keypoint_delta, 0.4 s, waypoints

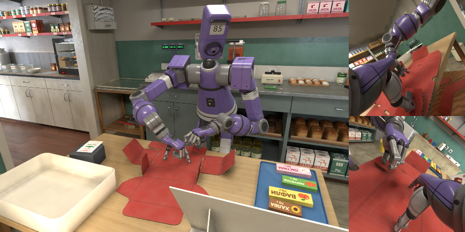R -4 568 942, 0 100 -1, 96 0 -27, 73, tips 15 -13 123, 15 107 123, 6 44 74, -10 40 66. L 68 551 1031, -46 87 -20, 79 50 36, 29, tips 16 -16 107, 16 -78 107, 6 -43 74, -10 -40 66. Base. Camera 580, -1 34 94, 100 3 0

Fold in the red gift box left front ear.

R499512501516501497487500505t499506502i500499501m500500499 L503454483539512525517524545t500500500i500499500m500500500r500500500 B500500500
